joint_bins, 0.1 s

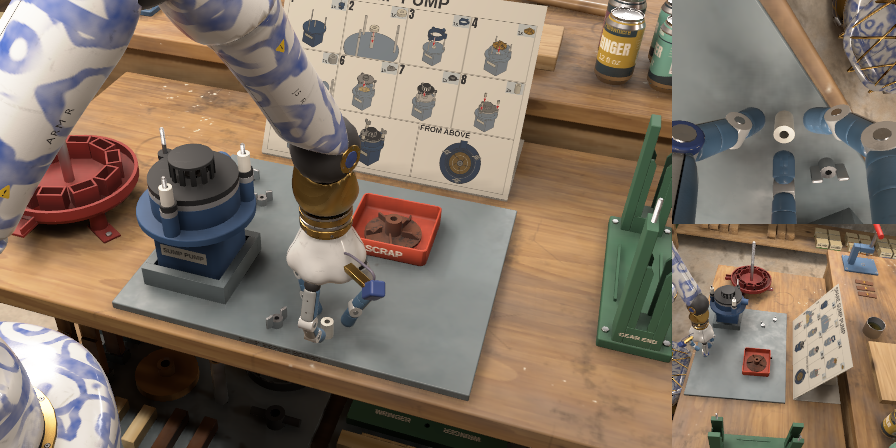R joints 44 35 12 116 -13 30 -137, 402 -233 842, 1 -1 -100, -40 91 -1, 34, tips 0 -25 147, 21 12 146, -22 12 147. Torso joints 537. Base. Camera -247 -452 1530, 75 24 -62, 31 -95 1

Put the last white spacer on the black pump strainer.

128 129 128 128 128 127 129 60 128 128 128 128 128 128 128 128 128 128 128 128 128
